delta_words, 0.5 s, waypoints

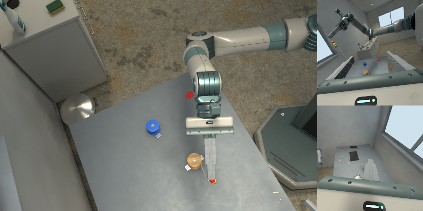R 49 922 192, 0 46 -89, -100 0 0, 0. L 397 1066 167, -62 7 78, 78 16 61, 128. Camera 2305, -10 91 41, 99 11 0

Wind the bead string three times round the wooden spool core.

R left 126 down 26 away 13 tipnear 1 cw 15 L right 0
